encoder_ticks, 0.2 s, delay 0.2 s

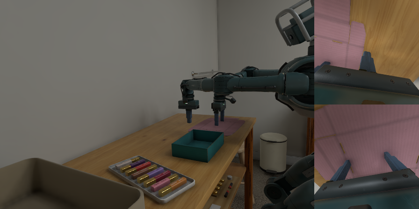R joints 95 30 -103 100 -88 78 -108, 457 -102 794, 2 0 -100, 6 100 0, 100. L joints 90 0 -94 41 93 -88 -53, 598 28 820, -1 0 -100, 100 -6 -1, 0. Torso joints 263. Base. Camera 151 1135 1113, 50 -85 -15, -86 -50 -7
3131,2393,873,3182,1042,2940,819,100,3075,2047,982,2514,3108,1046,1449,0,263,0,0,2048

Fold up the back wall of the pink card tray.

3110,2398,864,3180,1037,2925,807,100,3074,2035,983,2493,3107,1044,1438,0,262,0,0,2048
